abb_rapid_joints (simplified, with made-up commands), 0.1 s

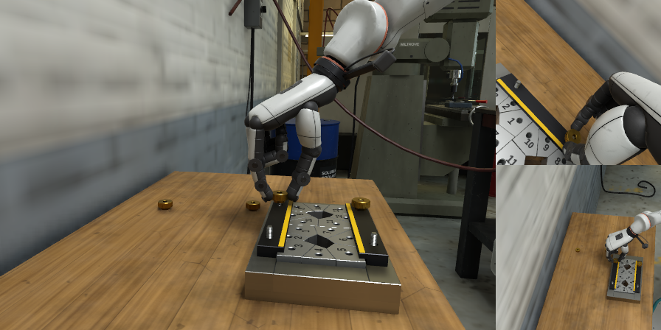R joints 7 -4 126 26 29 -55, 570 11 77, 2 1 -100, 97 25 3, 9, tips 23 44 176, 24 85 178, 9 64 89, -14 61 80, -31 59 73. Torso joints 455. Base. Camera 520 618 243, 16 -97 -20, -99 -16 1
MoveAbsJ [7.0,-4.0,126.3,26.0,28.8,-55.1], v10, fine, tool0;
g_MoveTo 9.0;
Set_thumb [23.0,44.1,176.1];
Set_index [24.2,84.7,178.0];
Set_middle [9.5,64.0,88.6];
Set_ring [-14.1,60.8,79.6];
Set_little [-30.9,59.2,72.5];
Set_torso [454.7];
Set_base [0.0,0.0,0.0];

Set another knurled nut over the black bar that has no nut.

MoveAbsJ [6.9,-4.1,126.2,25.5,29.1,-54.7], v20, fine, tool0;
g_MoveTo 0.0;
Set_thumb [24.0,57.1,173.1];
Set_index [25.1,72.8,174.0];
Set_middle [9.4,64.0,88.5];
Set_ring [-14.3,61.3,79.2];
Set_little [-30.2,58.7,72.5];
Set_base [0.0,0.1,0.0];
